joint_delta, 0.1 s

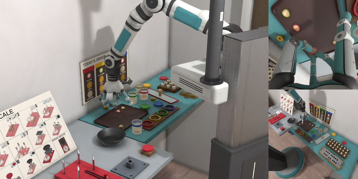R joints -28 61 87 0 32 -94, 568 276 82, 0 0 -100, -53 85 0, 18, tips 0 -17 133, 101 -33 139, 10 14 133, -10 14 133, -101 -33 139. Torso joints 835. Base. Camera -1065 1154 971, 78 -48 -40, -53 -85 -1

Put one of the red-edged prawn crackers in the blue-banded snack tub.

R488458577499465658485t500503499i505498496m498498499r502497498l500500500
